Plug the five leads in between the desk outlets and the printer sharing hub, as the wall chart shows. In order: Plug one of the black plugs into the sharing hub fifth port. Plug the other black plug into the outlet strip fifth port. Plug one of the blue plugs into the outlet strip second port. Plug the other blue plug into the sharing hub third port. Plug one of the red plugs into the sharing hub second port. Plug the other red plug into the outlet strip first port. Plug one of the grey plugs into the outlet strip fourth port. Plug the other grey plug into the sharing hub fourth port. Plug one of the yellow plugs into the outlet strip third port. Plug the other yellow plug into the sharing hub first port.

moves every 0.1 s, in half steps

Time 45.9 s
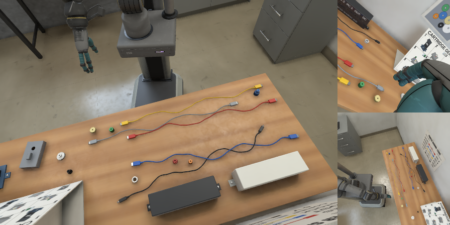C560 R420622379500600500495500400081t513490603i518589604m503590605e446551474

hold
R501494498
R501482498e500482500
R498464499e500464500
R498446499e500450500
R498438499e501448502
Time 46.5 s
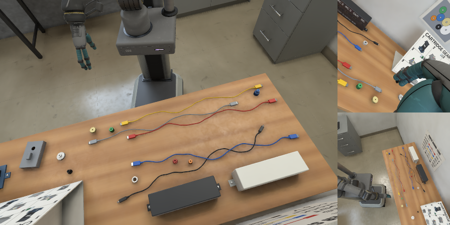C560 R420616379500600500495500400081t513490603i518589604m503590605e447546474

R499440498e501448502
R499444498e500448500
R499448498e500448500
R500454500e500448500
R500466500e499450496
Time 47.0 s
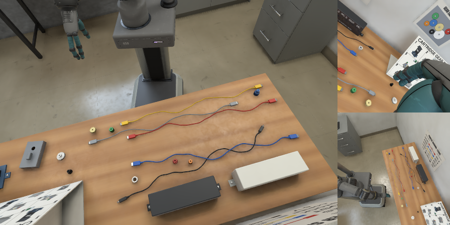C560 R420604379500600500495500400081t513490603i518589604m503590605e447535475

hold
hold
R499498498
hold
hold
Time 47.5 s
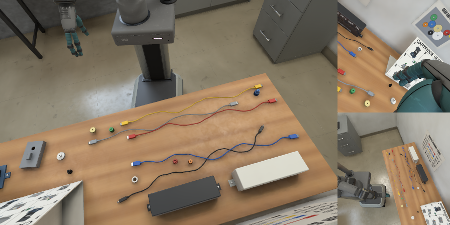C560 R420602379500600500495500400081t513490603i518589604m503590605e447531474

hold
E496502
E476509
E448520
E424529
E420531
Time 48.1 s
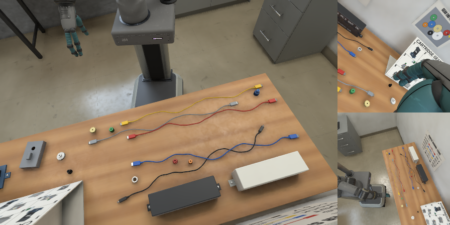C560 R420602379500600500495500400081t513490603i518589604m503590605e447531474

E439524
hold
hold
hold
hold
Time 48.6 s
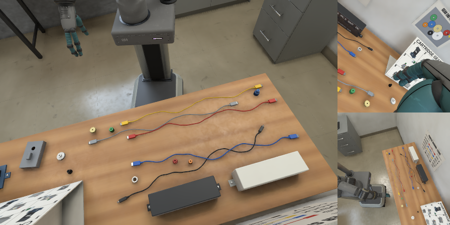C560 R420602379500600500495500400081t513490603i518589604m503590605e447531474

hold
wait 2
B504501502
B513503507
B525506514
B536508521
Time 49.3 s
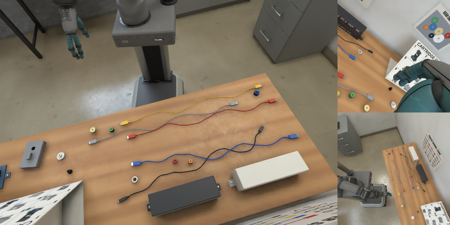C560 R423601373500600500497500400081t513490603i518589604m503590605e448531468

B545511527
B553513531
B560515535
B564516537
B565516538
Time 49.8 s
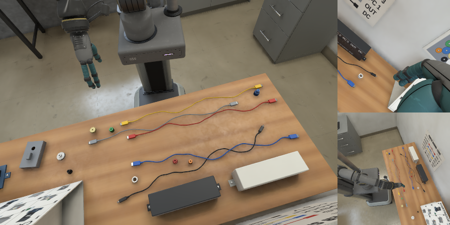C560 R442602341500600500509500400081t513490603i518589604m503590605e455531439

B564516537
B561515536
B556514533
B548512528
B539509522
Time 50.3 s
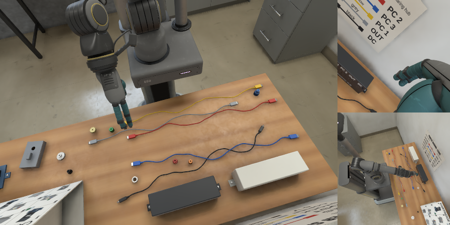C560 R466602310500600500522500402081t513490603i518589604m503590605e467531409

B528507516
B517504510
hold
hold
hold
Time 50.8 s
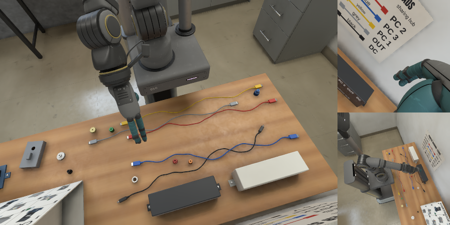C560 R473602303500600500525500403081t513490603i518589604m503590605e470531402

hold
hold
R492510476500504500500t500504501i500496501m500496500
R485520452500506500500t500510501i500490501m500490500
R474534422500510500500t500511501i500487501m500488500
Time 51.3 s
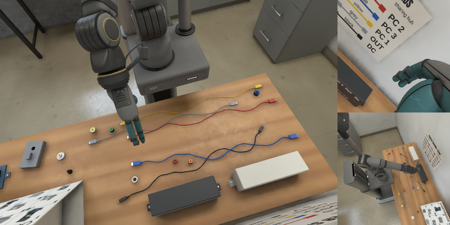C560 R472603300500600500523500403078t513494604i518584606m503585605e471530398

R467544404500512500500t500512500i500488500m500488500
R462556399500512500500t500511500i500489500m500488500
R458566402500510502500t500511500i500489500m500488500
R455580416t500512500i500489500m500488500
R452592432498500502500t500506500i500498500m500499500
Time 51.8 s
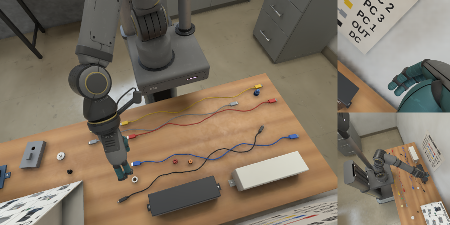C560 R464615280500600501516501401041t513512605i518565606m503566605e479533371

R451602446498492500500t501519497i500489498m500495499
R449606456498486500500t500501500i500498500m500497500
R450610464498482500500t500505499i500494499m500496499
R451612470498480500500t500495501i500502501m500498501
R452614475498478500500i500502500m500499500
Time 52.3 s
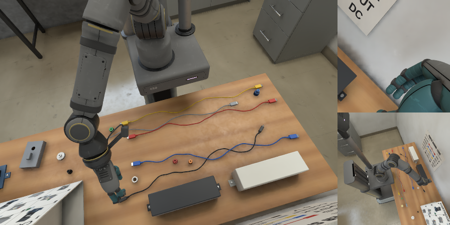C560 R454638270499600501526501403027t513520604i518558605m503561605e475544349

R451614478498476500500
R457616482498478500500
R464616485498480500500
R477612492498486500500
R485602495498492500500
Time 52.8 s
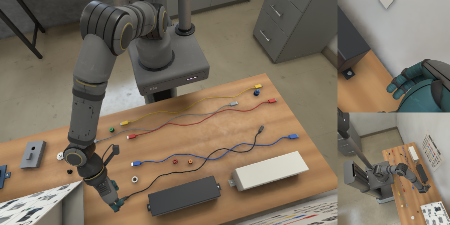C560 R445664266500600501540501409031t513518605i518561605m504561605e463562335

R492580498
R496558499
R500532500
hold
hold
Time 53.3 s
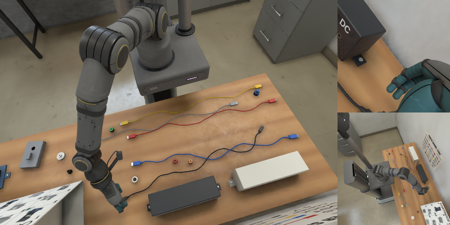C560 R444676266500600500541500409031t513518605i518561605m504561605e459571332

hold
R494512501
R490526500
R488538500
R492542500
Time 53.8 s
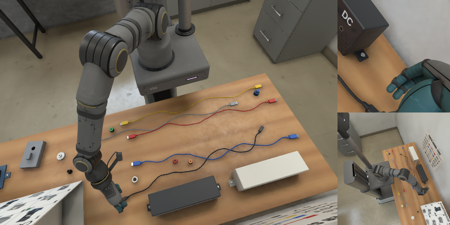C560 R443680266500600500542500409031t513518605i518561605m504561605e458574331

R494538501e496532491
R498528502
R500516500
hold
hold
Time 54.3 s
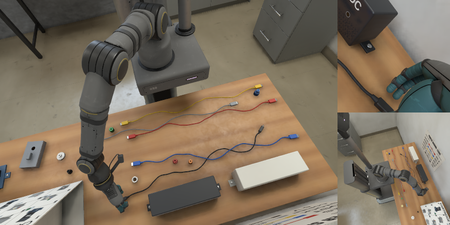C560 R442685266500600500541500409031t513518605i518561605m504561605e457579330

hold
R500500500
R498504500
R498508500500498500500
R498510500
R500508498
